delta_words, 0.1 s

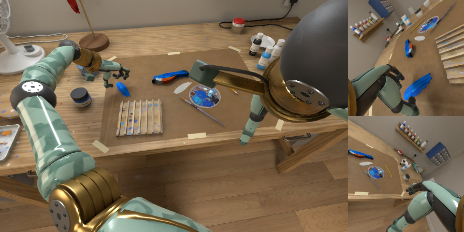R 137 231 165, 0 100 0, 60 0 80, 81, tips 13 -10 103, 18 89 104, 3 90 105. L -212 464 491, 2 100 -2, -75 1 -66, 30, tips 13 -10 91, 13 -69 91, 5 -37 62. Camera 492, 0 81 59, 100 0 0

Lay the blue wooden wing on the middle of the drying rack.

R right 0 tipaway 0 L right 3 down 8 away 1 open 1t500500500i500500500m500500500
